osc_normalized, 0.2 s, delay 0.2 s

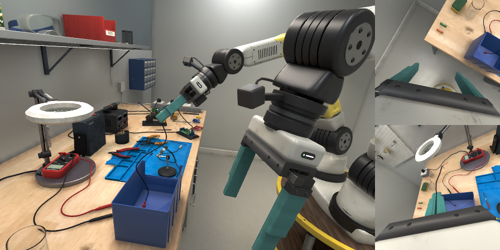R 732 200 319, 65 43 -62, 26 -90 -34, 2. L 523 484 269, 24 9 -97, 29 -96 -2, 110. Camera 591 765 498, 11 -94 -32, -99 -14 7

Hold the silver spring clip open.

[0.001, -0.007, -0.001, 0.000, 0.000, 0.000, 1.00, 0.001, -0.008, 0.000, 0.000, 0.000, 0.000, -1.00]
